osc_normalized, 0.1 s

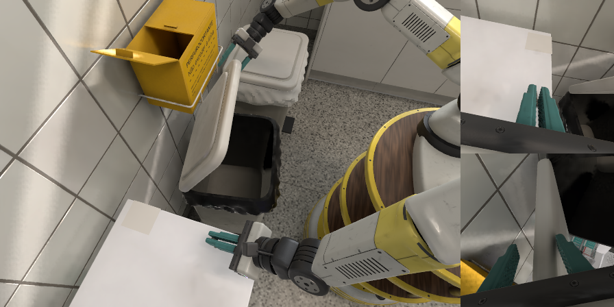R 824 -242 902, 45 70 -55, -78 2 -62, 59. L 656 368 928, 82 -5 -57, -7 -100 -1, 7. Camera 557 477 1588, 18 -47 -87, -95 -31 -3

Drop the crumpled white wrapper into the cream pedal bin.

[0.000, 0.001, 0.000, 0.000, 0.000, 0.000, -0.07, -0.002, -0.124, -0.025, -0.008, 0.018, -0.024, 0.85]
